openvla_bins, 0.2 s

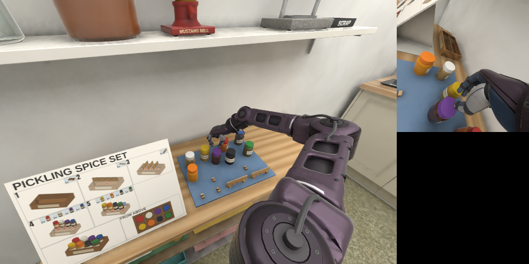R 78 58 696, -7 77 63, -94 -26 21, 17, tips 12 24 105, 20 54 105, 6 54 105, -8 33 56, -18 33 50. Base. Head -50 38. Camera 603, 0 -78 -62

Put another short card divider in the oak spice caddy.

140 136 117 127 148 142 55 128 128 128 128 128 128 128 128 128 128 128 128 128 128 128 128 128 128 128 128
